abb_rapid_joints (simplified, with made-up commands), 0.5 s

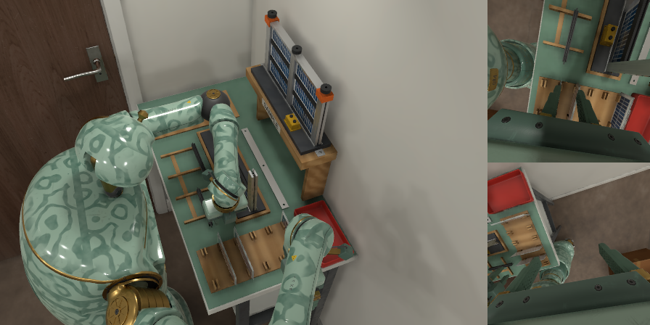R joints 140 54 -112 114 -102 112 -161, 438 -257 267, 1 0 -100, 0 -100 0, 110. L joints 99 12 -89 118 -133 128 153, 346 36 130, -1 20 -98, 100 5 0, 30. Torso joints 261. Base. Camera 176 -625 1259, 20 58 -79, 95 -32 1
T_ROB_R: MoveAbsJ [140.4,54.4,-111.5,114.0,-101.9,111.6,-160.7], v10, fine, tool0;
T_ROB_R: g_MoveTo 110.0;
T_ROB_L: MoveAbsJ [99.4,12.3,-88.6,118.2,-132.9,128.4,152.9], v10, fine, tool0;
T_ROB_L: g_MoveTo 30.5;
Set_torso [261.3];
Set_base [0.0,0.0,0.0];

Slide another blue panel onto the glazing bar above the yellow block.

T_ROB_R: MoveAbsJ [140.4,54.3,-111.5,114.0,-101.9,111.5,-160.6], v10, fine, tool0;
T_ROB_L: MoveAbsJ [93.8,-1.2,-92.1,107.2,-137.1,124.9,157.6], v200, fine, tool0;
Set_base [-0.1,0.0,0.0];
